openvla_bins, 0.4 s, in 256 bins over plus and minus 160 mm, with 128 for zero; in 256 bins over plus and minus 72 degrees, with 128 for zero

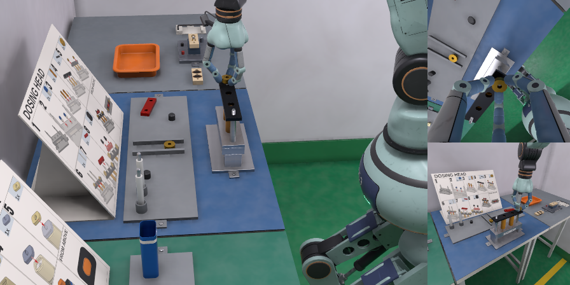R 31 -159 1394, -2 82 57, 99 -6 12, 22, tips 0 -17 147, 17 10 146, -17 10 146. Camera 811, 1 -83 -56

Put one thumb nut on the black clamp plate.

128 128 129 128 147 141 50 128 116 132 142 136 134 115 136 134
